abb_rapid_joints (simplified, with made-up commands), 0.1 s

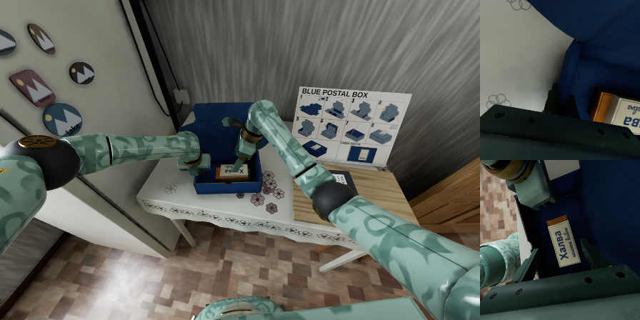R joints 55 2 -30 70 84 -120 -6, 570 -32 863, 1 38 -92, 99 -14 -4, 78. L joints 89 17 -115 69 93 -62 75, 594 115 773, 24 -1 -97, -6 -100 0, 9. Torso joints 302. Base. Head -6 49. Camera 158 -7 1335, 66 -6 -75, -10 -100 0
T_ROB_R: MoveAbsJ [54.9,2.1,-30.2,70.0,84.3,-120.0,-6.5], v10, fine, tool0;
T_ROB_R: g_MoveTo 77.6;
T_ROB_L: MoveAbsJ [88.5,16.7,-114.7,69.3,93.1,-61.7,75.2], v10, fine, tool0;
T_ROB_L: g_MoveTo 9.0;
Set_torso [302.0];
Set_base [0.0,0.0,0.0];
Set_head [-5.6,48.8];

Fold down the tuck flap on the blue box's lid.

T_ROB_R: MoveAbsJ [53.7,5.4,-25.1,75.5,93.4,-122.5,13.5], v300, fine, tool0;
T_ROB_R: g_MoveTo 74.6;
T_ROB_L: MoveAbsJ [88.5,16.6,-114.6,69.0,93.7,-62.1,75.0], v20, fine, tool0;
T_ROB_L: g_MoveTo 0.0;
